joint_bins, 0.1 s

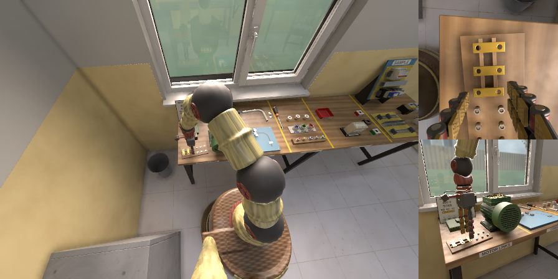R joints -27 27 32 93 0 28 111, 517 254 58, 0 0 -100, 99 12 0, 55. Torso joints 254. Camera 45 188 950, 51 -6 -86, -11 -99 0

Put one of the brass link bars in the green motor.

128 130 129 126 128 127 128 106 128
